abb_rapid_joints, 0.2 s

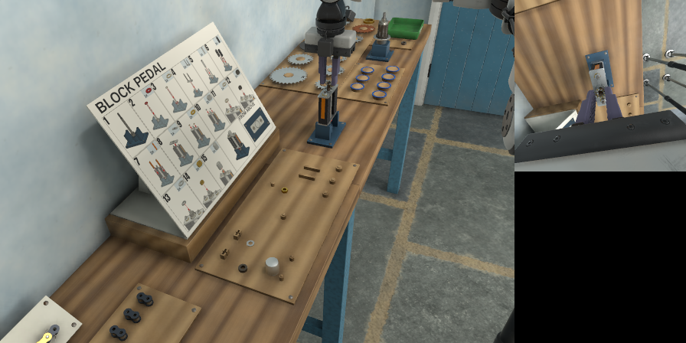R joints 85 101 -91 94 101 -89 98, 667 -329 156, 0 0 -100, -100 -2 0, 18. Torso joints 687. Camera 354 624 643, 39 -69 -61, -89 -45 -7
MoveAbsJ [85.0,101.1,-90.6,93.9,100.9,-88.6,97.5], vmax, fine, tool0;
g_MoveTo 18.3;
Set_torso [687.4];

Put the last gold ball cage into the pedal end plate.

MoveAbsJ [85.1,100.1,-91.3,94.3,99.9,-87.9,97.7], vmax, fine, tool0;
g_MoveTo 16.2;
